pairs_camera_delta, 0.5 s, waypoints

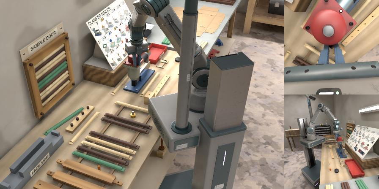R -27 -166 1893, 0 81 59, 94 -21 28, 12. Base. Camera 1179, -1 -81 -59

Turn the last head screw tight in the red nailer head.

position x=+2 y=-1 z=+1 rotation rx=-0.2 ry=-24.0 rz=-17.6 grip=-10 | base forward=+0 left=+0 turn_left=+0.0
